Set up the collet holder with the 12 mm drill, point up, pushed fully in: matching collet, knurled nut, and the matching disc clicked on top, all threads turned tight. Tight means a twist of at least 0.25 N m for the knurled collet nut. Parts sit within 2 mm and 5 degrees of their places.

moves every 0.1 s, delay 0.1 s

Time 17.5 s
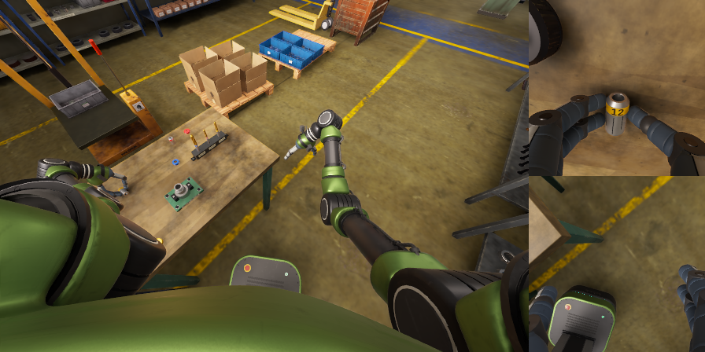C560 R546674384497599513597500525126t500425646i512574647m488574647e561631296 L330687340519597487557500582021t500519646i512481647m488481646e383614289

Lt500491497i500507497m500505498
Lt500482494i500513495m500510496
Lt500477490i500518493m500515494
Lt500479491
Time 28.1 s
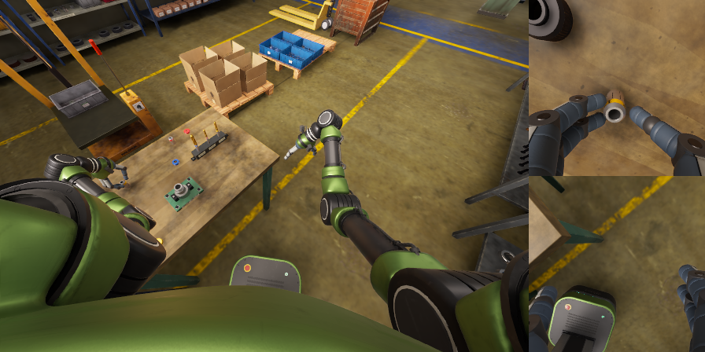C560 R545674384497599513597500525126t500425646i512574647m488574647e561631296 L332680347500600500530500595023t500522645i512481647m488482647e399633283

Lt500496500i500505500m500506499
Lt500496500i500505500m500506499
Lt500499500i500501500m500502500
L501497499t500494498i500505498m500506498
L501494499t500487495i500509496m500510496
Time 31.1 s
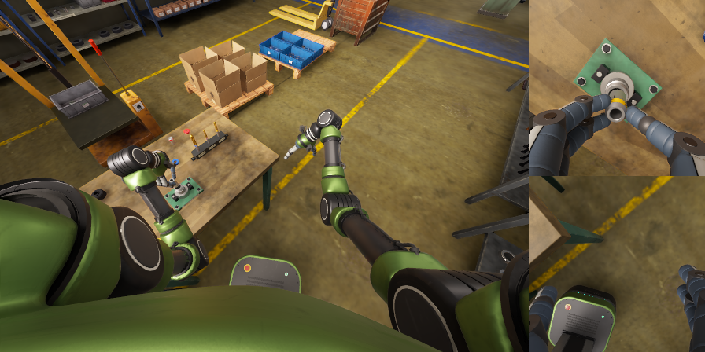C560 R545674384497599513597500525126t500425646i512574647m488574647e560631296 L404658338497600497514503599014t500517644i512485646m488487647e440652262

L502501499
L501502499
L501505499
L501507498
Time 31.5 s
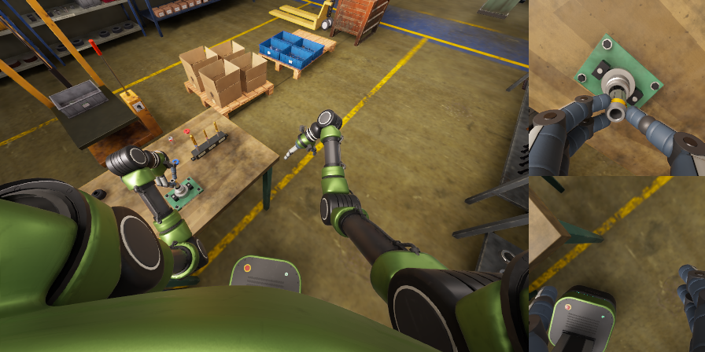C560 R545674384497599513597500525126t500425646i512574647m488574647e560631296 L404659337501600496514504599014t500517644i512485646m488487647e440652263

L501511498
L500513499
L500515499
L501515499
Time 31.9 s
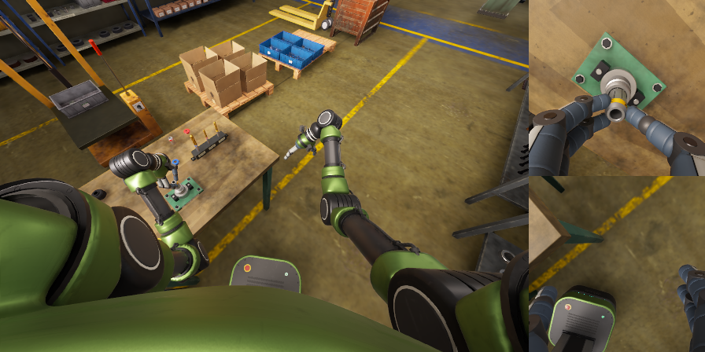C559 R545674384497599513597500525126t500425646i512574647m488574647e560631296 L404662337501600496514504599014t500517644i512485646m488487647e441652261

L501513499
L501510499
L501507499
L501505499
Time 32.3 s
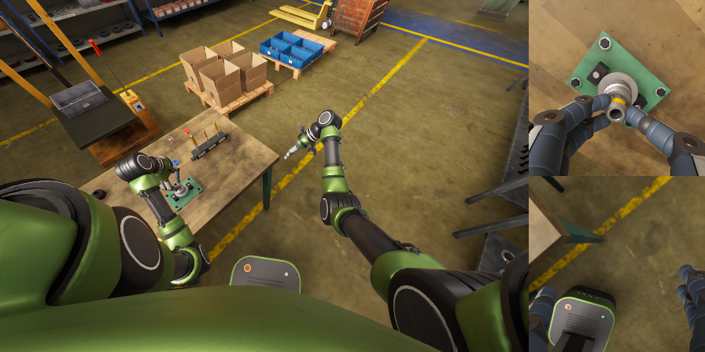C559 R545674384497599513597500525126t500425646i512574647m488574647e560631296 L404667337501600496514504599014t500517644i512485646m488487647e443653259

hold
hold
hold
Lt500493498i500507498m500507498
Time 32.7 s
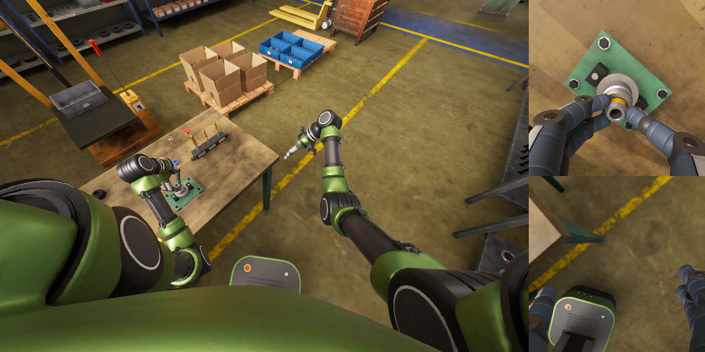C559 R545674384497599513597500525126t500425646i512574647m488574647e560631296 L404668337501600496514504599014t500517644i512485646m488487647e443653258

Lt500499500i500501500m500501500
Lt500501500i500498500m500498500
Lt500502500i500497500m500497500
Lt500503500i500496500m500496500
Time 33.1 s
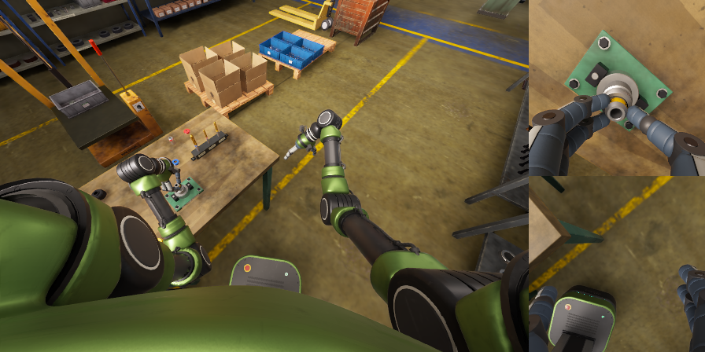C559 R545674384497599513597500525126t500425646i512574647m488574647e560631296 L404668338501600496514504599017t500519645i512484647m488485647e443653258

Lt500506500i500493500m500491500
Li500493500m500490500
Lt500502500m500493499
Li500499500m500498500
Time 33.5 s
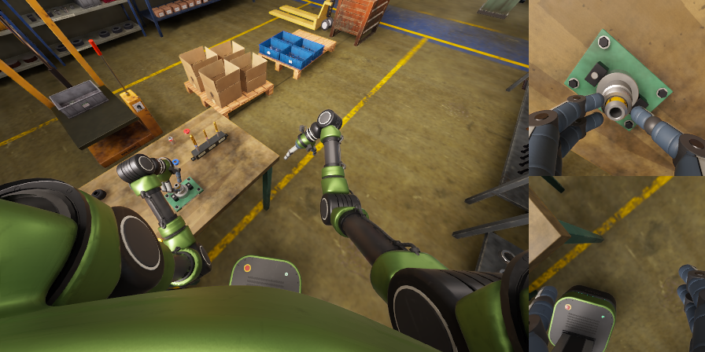C560 R545674384497599513597500525126t500425646i512574647m488574647e560631296 L405669337501600496514504599030t500524645i512477647m488477647e443653258

hold
L500498499m500501500
L500496499
L500493499
L501488499
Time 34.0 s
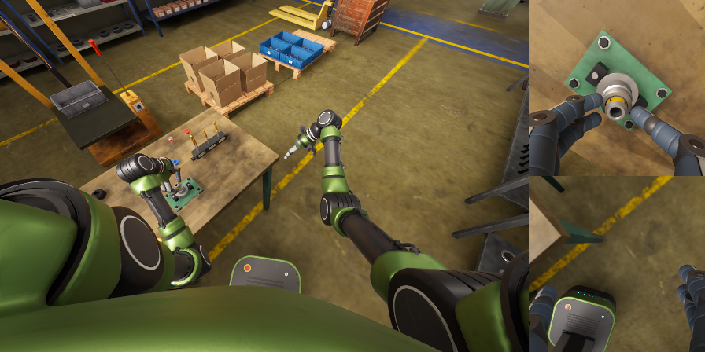C559 R545674384497599513597500525126t500425646i512574647m488574647e560631296 L404668337501600496514504599030t500524645i512477647m488477647e443653258

L501485500501500501500m500501500
L502485503502501502500
L503487507504502504500
L504489510506503505500
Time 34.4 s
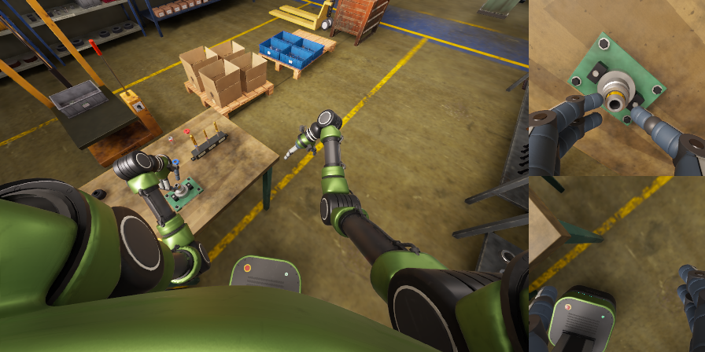C559 R545674384497599513597500525126t500425646i512574647m488574647e560631296 L405663338499600498514502599029t500524645i512477647m488477646e442653260

L505492514508504507500
L506495517510505509500
L507498519511505510500
L508500521512506511500
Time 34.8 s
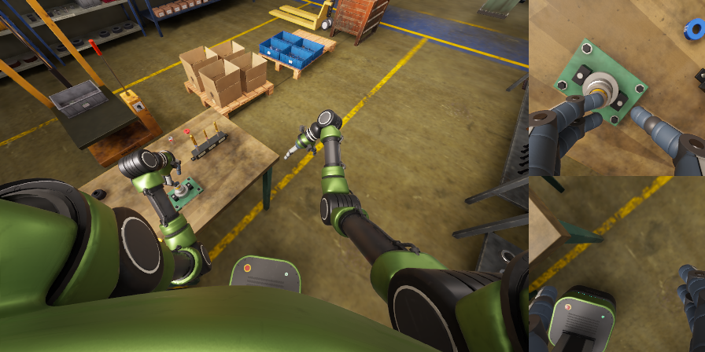C560 R545674384497599513597500525126t500425646i512574647m488574647e560631296 L406661344491599507519495598029t500524645i512477647m488478646e443653259

L508502523513506511500
L508504525514507512500
L509506526514507513500
L509507527515507514500
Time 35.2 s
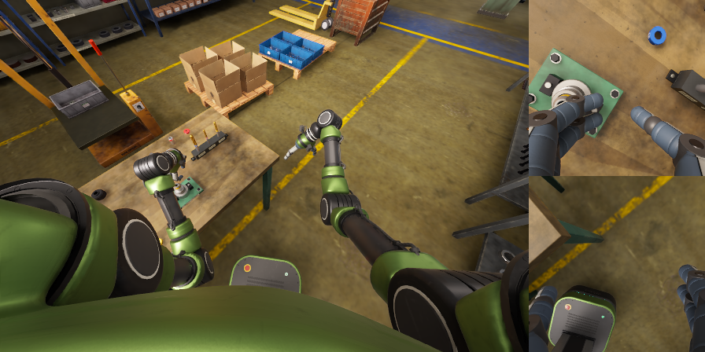C559 R545674384497599513597500525126t500425646i512574647m488574647e560631296 L408662353478595523528483595029t500524645i512477647m488478646e446653254

L510508527515507514500
L510508528515507514500
L510509528515507515500
L511510528516508515500
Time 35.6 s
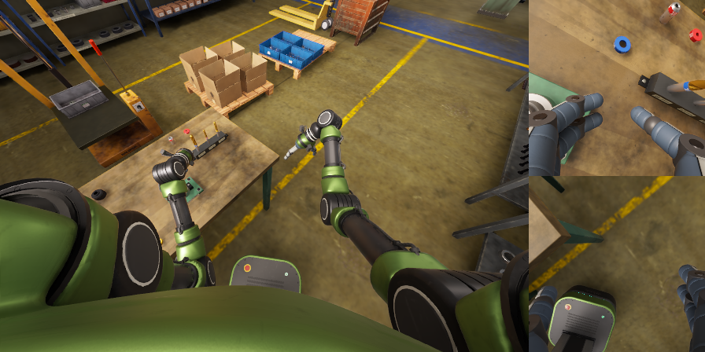C559 R545674384497599513597500525126t500425646i512574647m488574647e560631296 L411665363466585541539474588029t500524645i512477647m488478646e448653249

L512510528516507515500
L512510528516507515500
L512510528515506515500
L513510528515506516500
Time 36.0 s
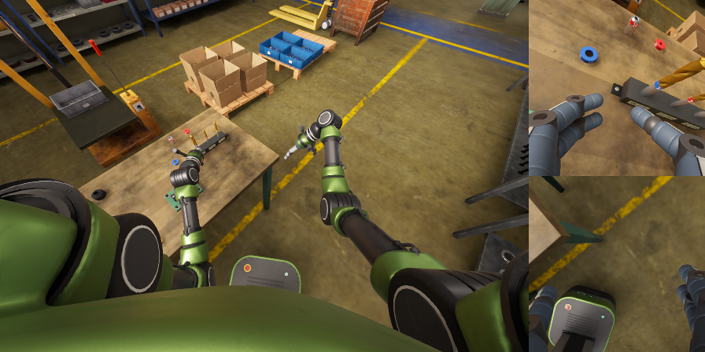C559 R545674384497599513597500525126t500425646i512574647m488574647e560631296 L415668374456568558552467579029t500524645i512477647m488478646e449653245

L514509528514505516500
L515508528514504516500
L516507527513503516500
L517506527512502516500
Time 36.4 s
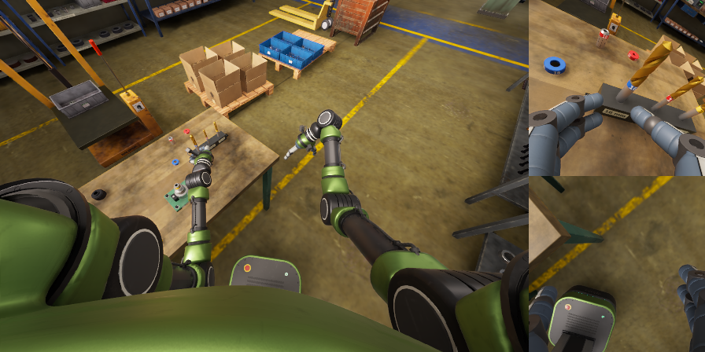C559 R545674384497599513597500525126t500425646i512574647m488574647e560631296 L419671384448549570563466570029t500524645i512477647m488478646e448653246

L516505524509501514500
L514503519507500511500
L512501515505500509500
L512499513505501507500
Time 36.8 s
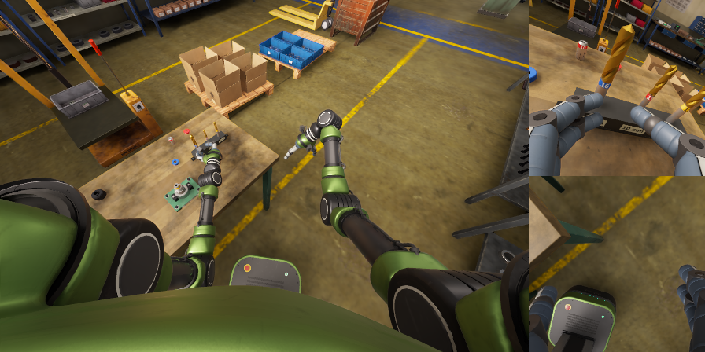C560 R545674384497599513597500525126t500425646i512574647m488574647e560631296 L424673393442532575569469566029t500524645i512477647m488478646e448653252

L511500513504500507500
L513501516503498509500
Re500499502 L517500521503496512500e503498529
L521499524503494514500e506499535
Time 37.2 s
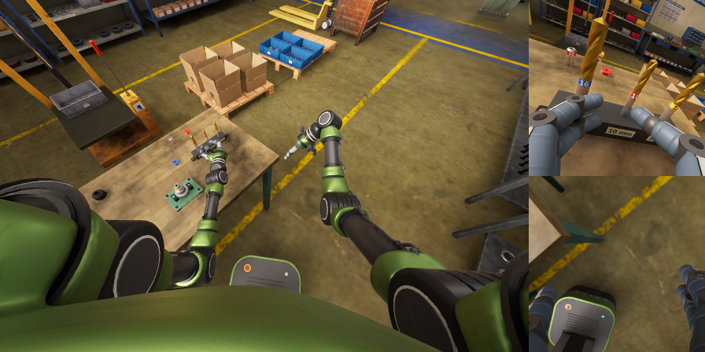C560 R545675384497599513597500525126t500425646i512574647m488574647e560632296 L428674398439522576571473565029t500524645i512477647m488478646e448654257

L522499526502493514500
L522495526500492514500
L521495524499492513500
L521494521498491512500
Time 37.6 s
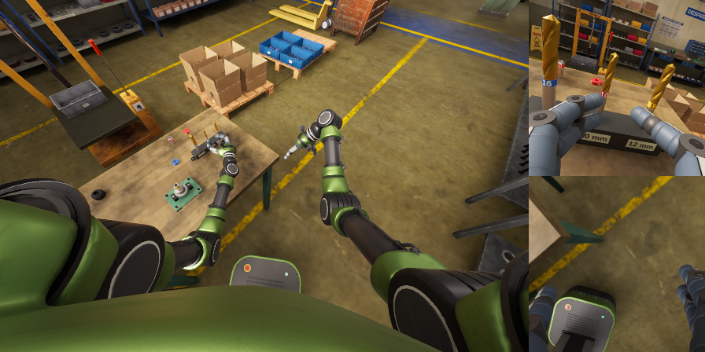C560 R545674384497599513597500525126t500425646i512574647m488574647e560631296 L435672407430510571569483571029t500524645i512477647m488478646e450651269

L519494519497491511500
L517494517497492509500
L515493515497493508500
L512494512497494506500
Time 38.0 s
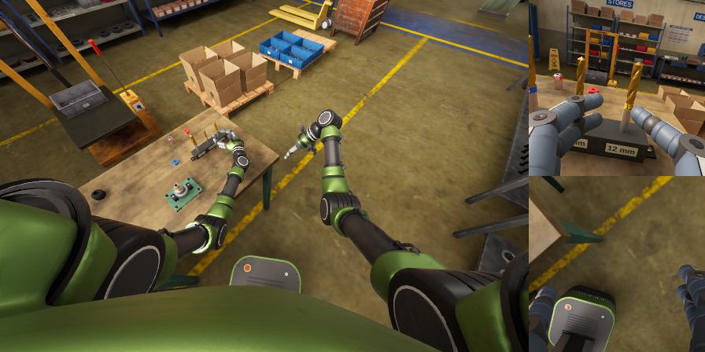C560 R545674384497599513597500525126t500425646i512574647m488574647e560631296 L441670414422503563563494578029t500524645i512477647m488478646e455647282

L510494509497495505500
L506496505
hold
hold
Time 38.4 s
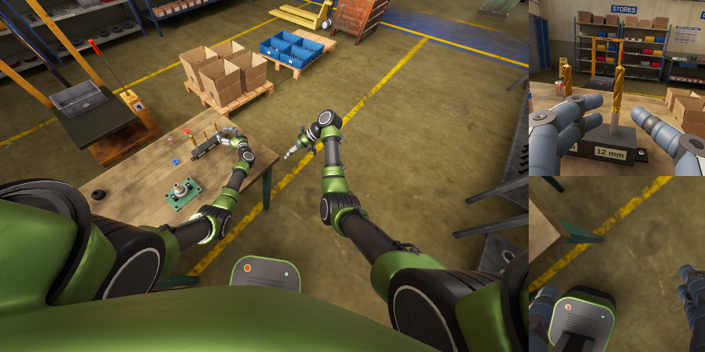C560 R545674384497599513597500525126t500425646i512574647m488574647e560631296 L444669417419500558558500581029t500524645i512477647m488478646e458644289

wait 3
L499499499
L498499499
hold
L499499499
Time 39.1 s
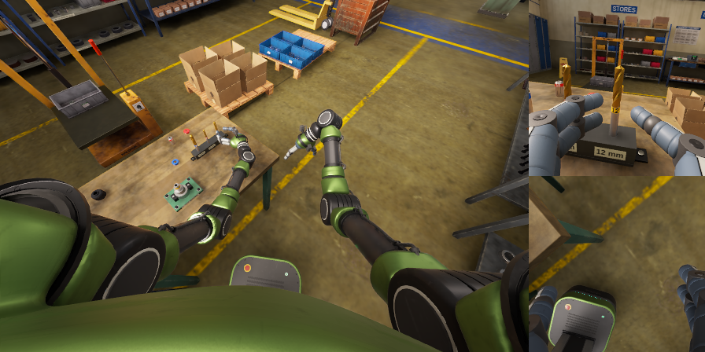C560 R545674384497599513597500525126t500425646i512574647m488574647e560631296 L444669417419500558558500581029t500524645i512477647m488478646e458644289

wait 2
L498499501
L495499503
L490499506
L487500507
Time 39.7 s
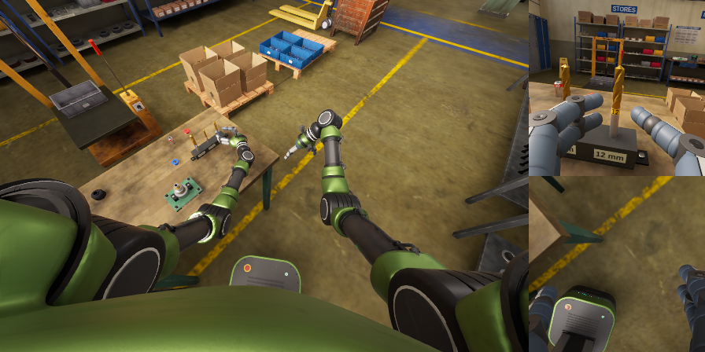C560 R545674384497599513597500525126t500425646i512574647m488574647e560631296 L443669418419500558558500581029t500524645i512477647m488478646e458644290

L486500508
L486499508t500497500i500504500m500504500
L489498507t500496500i500505500m500505500
L491499505i500505500
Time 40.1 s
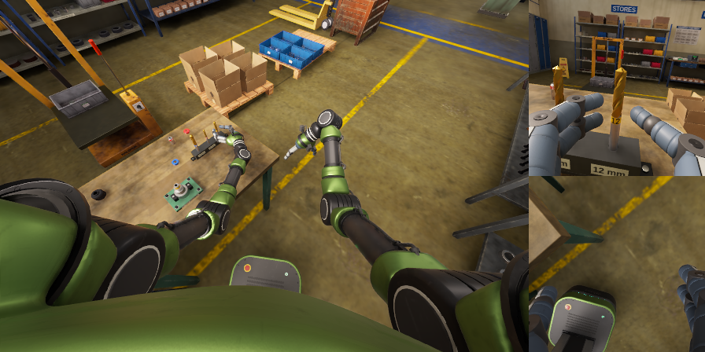C560 R545674384497599513597500525126t500425646i512574647m488574647e560631296 L438669421419500558558500581026t500522645i512478647m488479646e457643293

L495499503t500496500i500505500m500505500
L497498501t500496500i500505500m500505500
Lt500496500i500505500m500505500
Lt500496501i500505500m500505500
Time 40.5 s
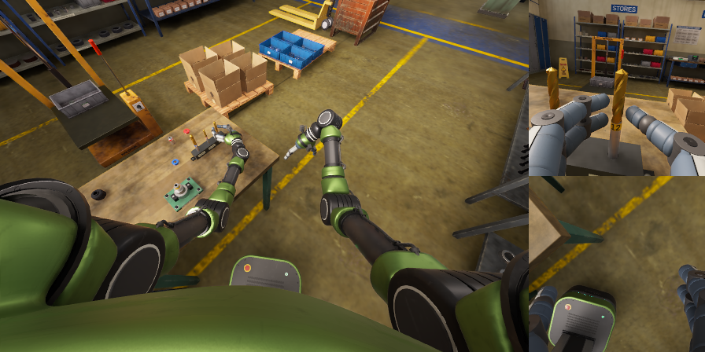C560 R545674384497599513597500525126t500425646i512574647m488574647e560631296 L436669422419500558558500581016t500518645i512484647m488485647e456642294

L500499499t500496501i500505500m500505500
Lt500496500i500505500m500505500
Lt500499500i500506500m500502500
Lt500496498i500503499m500502499
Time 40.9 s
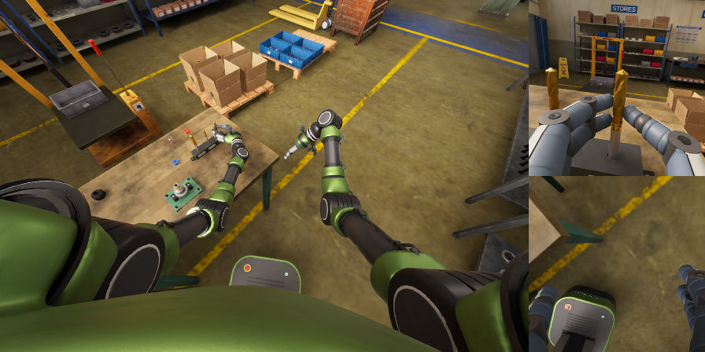C560 R545674384497599513597500525126t500425646i512574647m488574647e560631296 L436669423419500558558500581009t500515646i512489647m488489647e456642294

L500497499t500490496i500506497m500507497
L500493499t500483493i500510495m500511495
L500487498t500483492i500512494m500512494
L500481498m500513495
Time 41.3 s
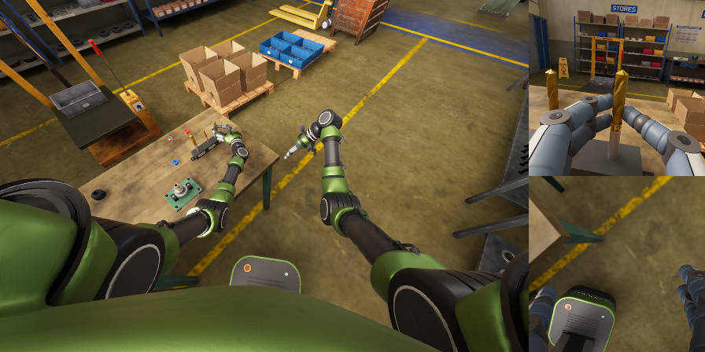C560 R545674384497599513597500525126t500425646i512574647m488574647e560631295 L436668423419500558558500581006t500513645i512490647m488489647e456642294

L500476498t500485493
L500472499m500513495
L499470495501499500500i500513494
L498471488501498500500
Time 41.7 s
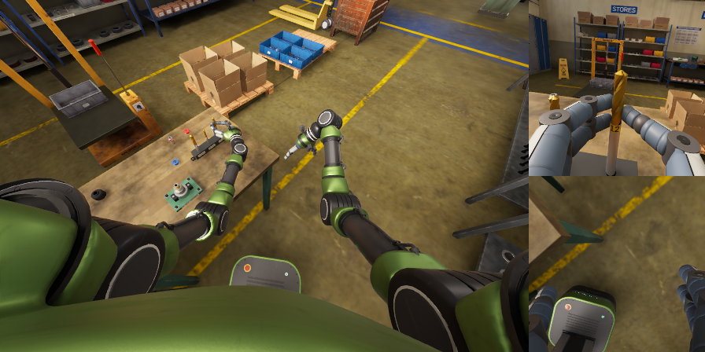C560 R545674384497599513597500525126t500425646i512574647m488574647e560631296 L436660422419500558558500581005t500512645i512490646m488489647e455643292

L496474478501497500500
L493477468501496500500
L490480460502495500500
L487484452502494501500
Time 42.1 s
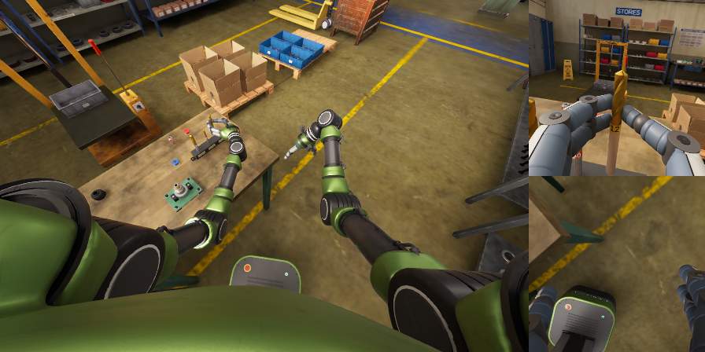C560 R545674384497599513597500525126t500425646i512574647m488574647e560631295 L434652415417500556556499583005t500512645i512490646m488489647e455646285

L484487447501493501500
L481489442501492500500
L479490439501491500500
L478492436501491500500
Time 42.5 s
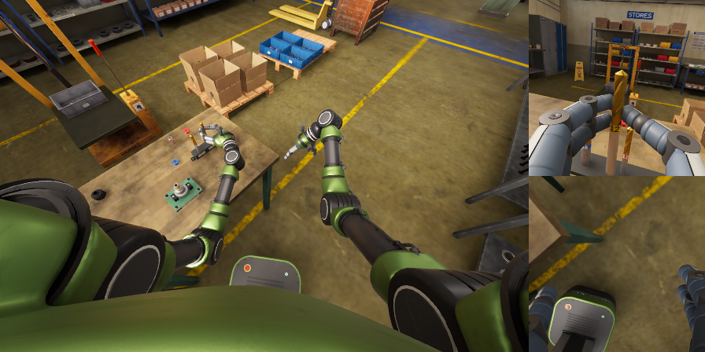C560 R545674384497599513597500525126t500425646i512574647m488574647e560631296 L429647397413499549549498587005t500512645i512490646m488489647e452651271

L477494435501490500500
L476495435501490500500
L475495436501490500500
L475496437500491500500
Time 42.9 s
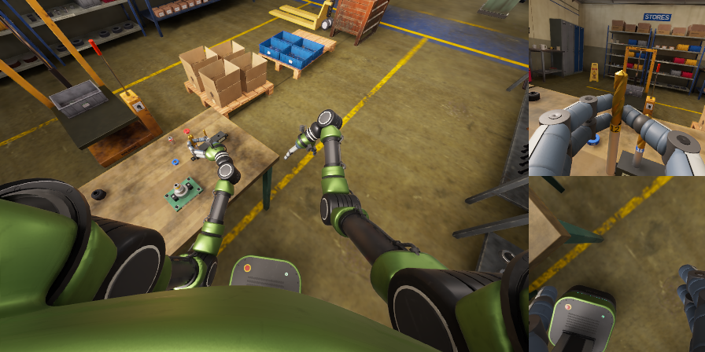C560 R545674384497599513597500525126t500425646i512574647m488574647e560631296 L421646374408499539539497592005t500512645i512490646m488489647e448653254

L475497438500491500500
L476498440500491500500t500486494m500514493
L478498444500492500500
L480498449500493500500
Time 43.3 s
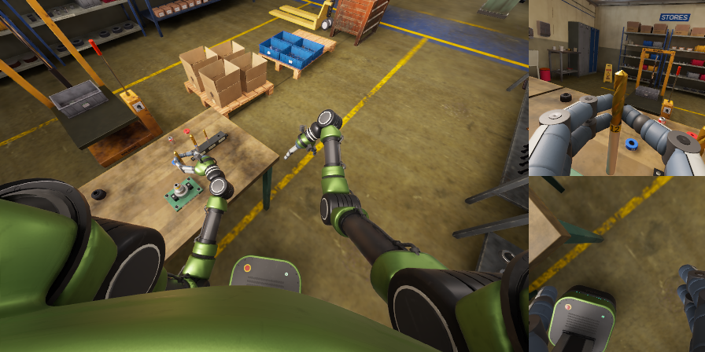C559 R545674384497599513597500525126t500425646i512574647m488574647e560631296 L412645353405500530530497595005t500512645i512490646m488490646e445652237

L483499456500494500500
L486499464500494500500
L490500475
L495499486
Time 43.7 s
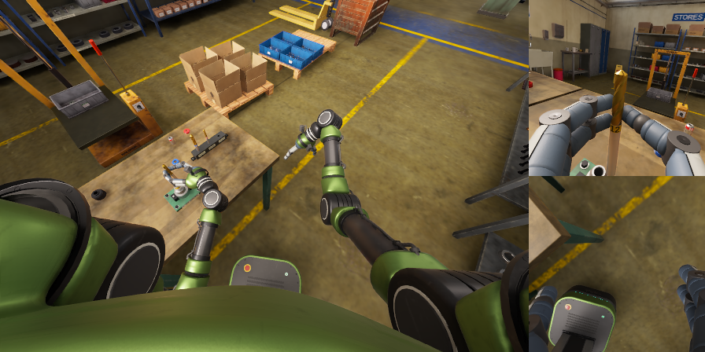C559 R545674385497599513597500525126t500425646i512574647m488574647e560631296 L406645339403500523523497597005t500512645i512490646m488490646e444649224

L498500494
hold
hold
L499499499499499501500
L499500499499500502500
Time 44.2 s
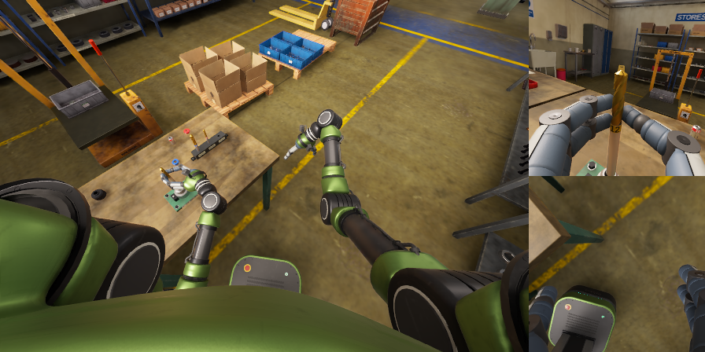C559 R545674385497599513597500525126t500425646i512574647m488574647e560631296 L406645337402500522522497597005t500512645i512490646m488490646e443649221

L498501500498500502500
L498502500498500502500
L499504500
L500505499
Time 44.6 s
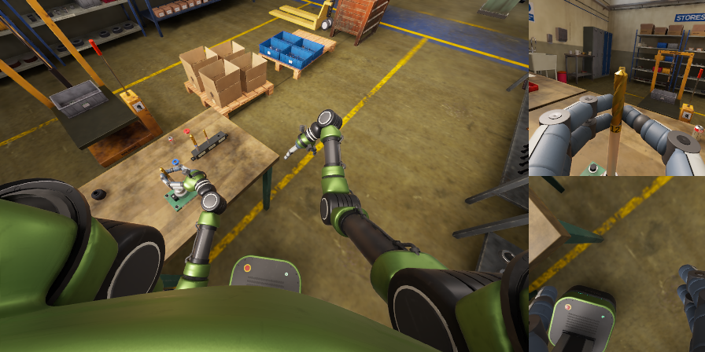C559 R545674385497599513597500525126t500425646i512574647m488574647e560631296 L405645337402499522522499598005t500512645i512490646m488490646e444649222

L500507499
L500508499
L500511499
L500514499
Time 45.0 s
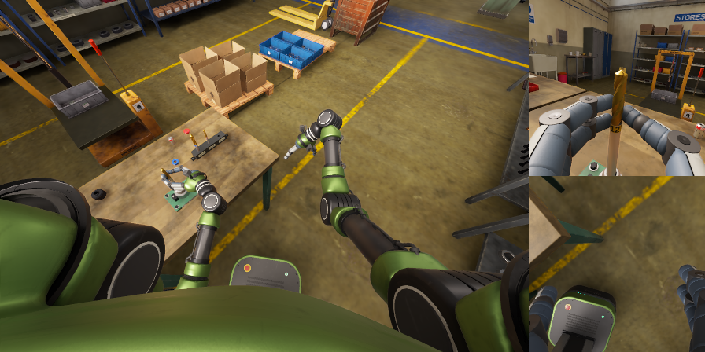C559 R545674385497599513597500525126t500425646i512574647m488574647e560631296 L405648337402498522522500598005t500512645i512490646m488490646e444649222

L500518499
L500521499
L500522499
L500522499
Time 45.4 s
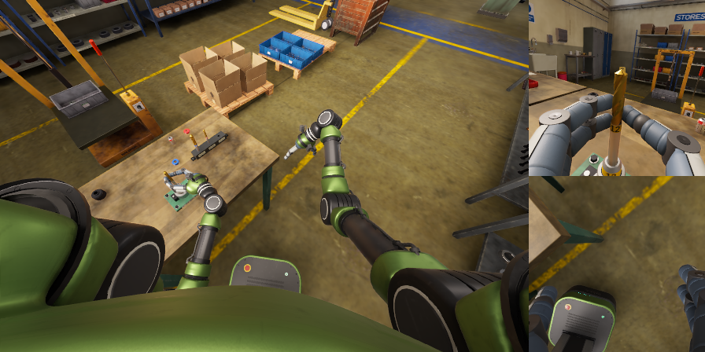C559 R545674385497599513597500525126t500425646i512574647m488574647e560631296 L405653337402498522522500598005t500512645i512490646m488490646e444649222

L500519499
L500516498
L500512498
L501508498
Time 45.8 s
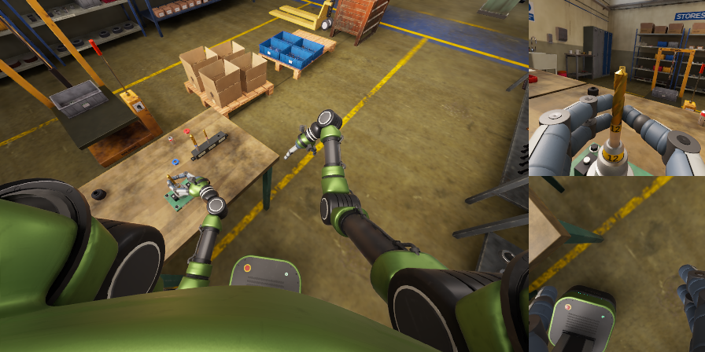C559 R545674385497599513597500525126t500425646i512574647m488574647e560631296 L405660337402498522522500598005t500512645i512490646m488490646e444649223

L501505499
L501503499
hold
hold
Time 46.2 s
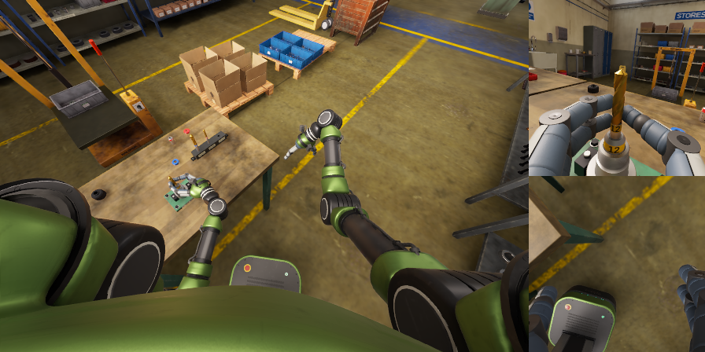C559 R545674385497599513597500525126t500425646i512574647m488574647e560631296 L405662337402498522522500598005t500512645i512490646m488490646e444649223

Lt500490496i500510496m500510496
Lt500497499i500504499m500504499
L502500498t500501500i500499500m500499500
L504499498t500502500i500498500m500498500
L508498497t500503500i500497500m500497500
L511495497t500499499i500500499m500500499
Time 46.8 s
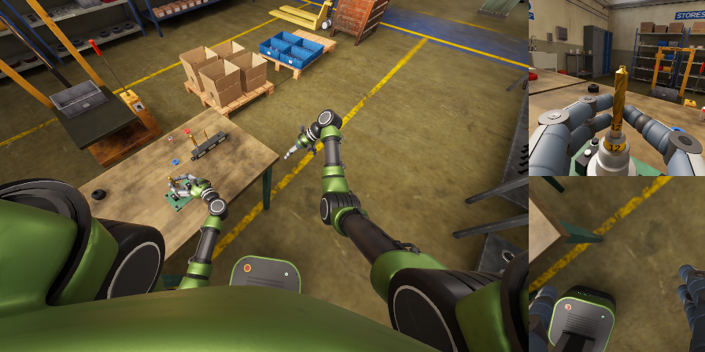C559 R545674385497599513597500525126t500425646i512574647m488574647e560631296 L405662337402498522522500598010t500515645i512488647m488488647e444649223

L508488499502498500500t500503500i500495500m500496500
L501480502505497499500t500512500i500487500m500487500
L490471506508495497500t500521500i500478500m500478500
L481464509510494496500t500520500i500479500m500478500
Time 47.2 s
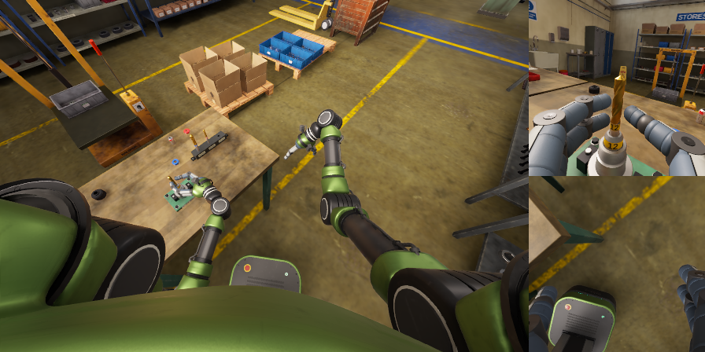C559 R545674385497599513597500525126t500425646i512574647m488574647e560631296 L408659337402498520520498598018t500519645i512483647m488484646e443649224

L472459510512493495500m500485500
L465458510513494495500
L458462507515496495500t500503500
L453468504516498494500
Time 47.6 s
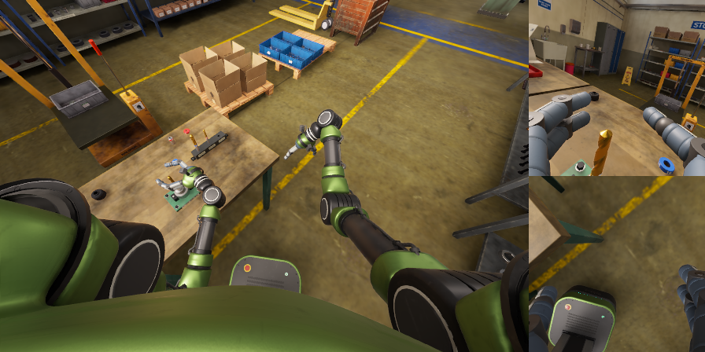C559 R545674385497599513597500525126t500425646i512574647m488574647e560631296 L399646340401502513512484598057t500538645i512463647m488463646e446651229

L449477500516501494500
L447486498516503494500
L445497495516505493500
L445506493515507492500
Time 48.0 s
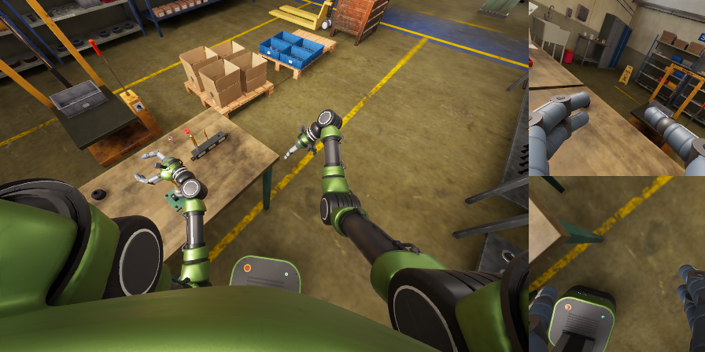C559 R545674384497599513597500525126t500425646i512574647m488574647e560631296 L382638341401506513510465593059t500539645i512463647m488462646e451652233

L445515491513508490500
L448520490510509490500
L460518491507507491500
L474514493504505493500
